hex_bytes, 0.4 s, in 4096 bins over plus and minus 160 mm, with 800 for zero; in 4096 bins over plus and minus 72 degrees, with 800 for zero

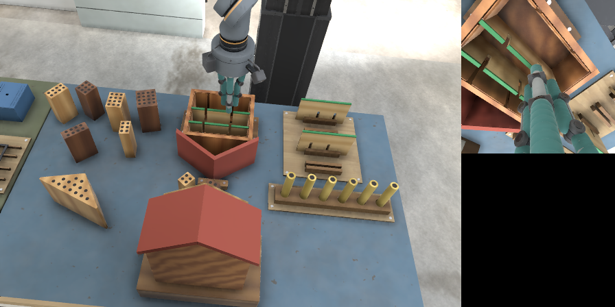R 40 737 688, 1 100 0, 8 0 100, 21. Base. Camera 1666, 5 81 58, 100 -6 0

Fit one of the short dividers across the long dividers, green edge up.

33F77080F801807800B8C800800800
